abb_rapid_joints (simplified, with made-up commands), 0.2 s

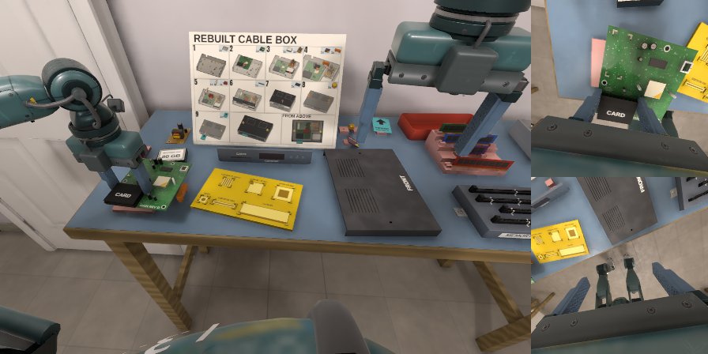R joints 121 32 -94 101 -62 97 -110, 404 -102 259, 0 0 -100, 0 -100 0, 110. L joints 94 79 -93 115 -89 90 41, 384 369 81, 1 -1 -100, 9 -100 1, 61. Torso joints 405. Base. Camera 109 19 437, 70 17 -69, 23 -97 0
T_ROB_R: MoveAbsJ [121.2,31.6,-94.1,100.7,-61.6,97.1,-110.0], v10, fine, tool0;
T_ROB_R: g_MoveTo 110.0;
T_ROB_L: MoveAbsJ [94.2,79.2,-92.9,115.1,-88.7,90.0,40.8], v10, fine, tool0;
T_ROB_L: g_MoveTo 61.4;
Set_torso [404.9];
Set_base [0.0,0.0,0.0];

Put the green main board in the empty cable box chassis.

T_ROB_R: MoveAbsJ [121.1,31.6,-94.2,100.7,-61.6,97.0,-110.0], v10, fine, tool0;
T_ROB_L: MoveAbsJ [97.7,71.4,-93.9,116.8,-86.1,91.3,46.1], v300, fine, tool0;
T_ROB_L: g_MoveTo 51.0;
